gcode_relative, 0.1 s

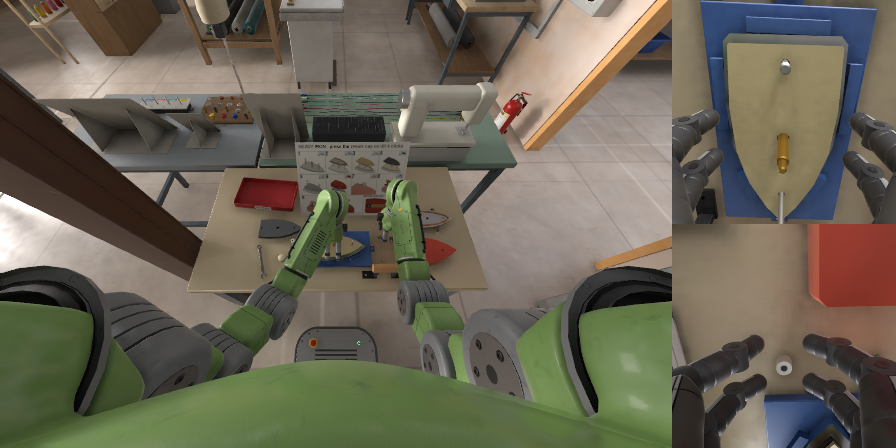R 507 -196 41, 0 0 -100, -100 -1 0, 30, tips 19 -23 147, 18 23 147, -18 23 146, -18 -23 146. L 454 12 56, -1 1 -100, 100 2 -1, 104, tips 18 60 147, 18 -60 146, -18 -60 146, -18 60 146. Base. Head 0 60. Camera 100 -1 823, 50 0 -87, 0 -100 0

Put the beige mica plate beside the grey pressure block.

T1 G91 G1 X0.0 Y0.0 Z0.0 A0.0 B0.0 C0.0 S30.0
T2 G91 G1 X0.5 Y0.0 Z-3.5
